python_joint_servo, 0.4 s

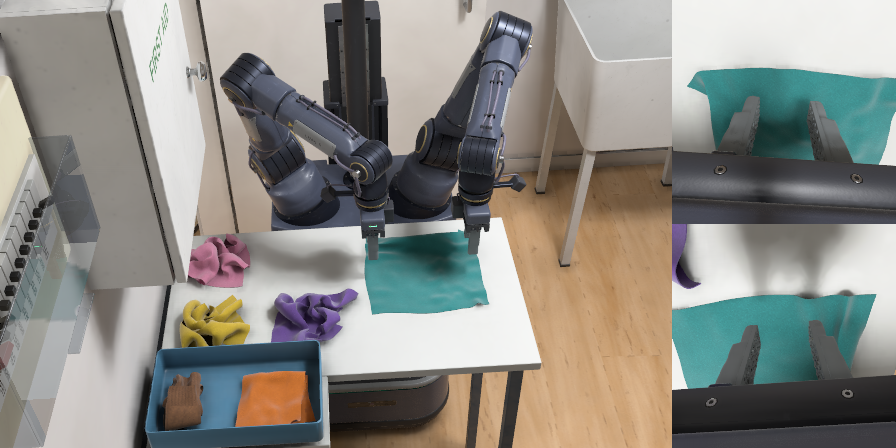R joints -28 30 15 91 -23 75 -39, 402 7 944, 0 0 -100, -100 0 0, 41. L joints -1 10 11 102 -22 73 -71, 404 216 944, 0 -1 -100, 100 0 0, 41. Torso joints 396. Base. Camera 1709 -53 2169, -75 -1 -66, 3 100 -5
right.servo_j([-0.482, 0.526, 0.270, 1.590, -0.408, 1.309, -0.674])
right.gripper.move(0.041)
left.servo_j([-0.015, 0.177, 0.185, 1.789, -0.385, 1.270, -1.241])
left.gripper.move(0.041)
torso.move(0.396)
base.move(0.000, 0.000, 0.000)

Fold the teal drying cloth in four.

right.servo_j([-0.478, 0.535, 0.266, 1.592, -0.413, 1.295, -0.676])
left.servo_j([-0.012, 0.188, 0.182, 1.791, -0.389, 1.255, -1.241])
